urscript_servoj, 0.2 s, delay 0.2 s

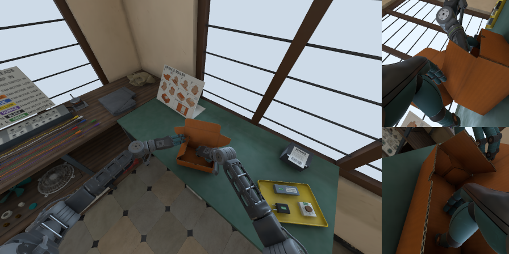R joints 47 1 -58 63 54 -54 -42, 579 125 18, 20 -1 -98, 15 99 2, 51, tips 14 16 124, 20 82 125, 4 83 125, -13 83 121. L joints -5 40 -4 98 121 -33 -117, 567 293 98, 78 -23 -58, -21 78 -60, 78, tips 15 0 124, 20 -91 126, 4 -95 125, -12 -95 122. Torso joints 385. Base. Camera 230 35 725, 58 29 -76, 45 -89 0
servoj([0.8168, 0.0209, -1.0132, 1.0914, 0.9373, -0.9377, -0.7311]) # right
rq_move(119) # right
set_thumb([0.014, 0.016, 0.124]) # right
set_index([0.020, 0.082, 0.125]) # right
set_middle([0.004, 0.083, 0.125]) # right
set_ring([-0.013, 0.083, 0.121]) # right
servoj([-0.0815, 0.7063, -0.0711, 1.7076, 2.1079, -0.5777, -2.0443]) # left
rq_move(47) # left
set_thumb([0.015, 0.000, 0.124]) # left
set_index([0.020, -0.091, 0.126]) # left
set_middle([0.004, -0.095, 0.125]) # left
set_ring([-0.012, -0.095, 0.122]) # left
set_torso([0.385])
set_base([0.000, 0.000, 0.0000])

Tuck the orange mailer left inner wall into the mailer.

servoj([0.8030, 0.0273, -1.0185, 1.0828, 0.9382, -0.9323, -0.7416]) # right
rq_move(107) # right
set_thumb([0.015, 0.012, 0.125]) # right
set_index([0.021, 0.083, 0.126]) # right
set_ring([-0.013, 0.084, 0.121]) # right
servoj([-0.0564, 0.5961, -0.0886, 1.6569, 2.1275, -0.6033, -2.1370]) # left
rq_move(99) # left
set_thumb([0.015, -0.015, 0.125]) # left
set_index([0.021, -0.086, 0.126]) # left
set_middle([0.004, -0.089, 0.125]) # left
set_ring([-0.012, -0.089, 0.122]) # left
set_base([0.000, 0.000, -0.0003])
